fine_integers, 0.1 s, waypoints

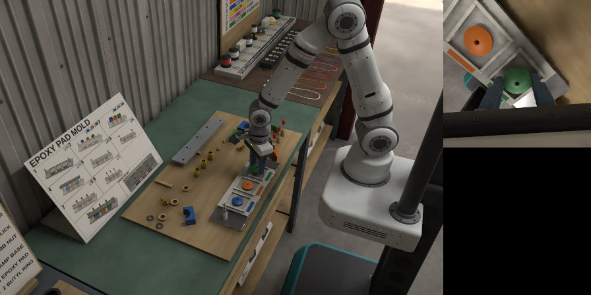R 406 114 60, 0 0 -100, 76 -65 0, 43. Base. Camera 96 1122 986, 31 -71 -63, -92 -40 0
40553,11404,5958,-28549,-13058,46,4322,0,0,0

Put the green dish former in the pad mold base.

40561,11405,5157,-28549,-13057,54,3757,-50,0,-1
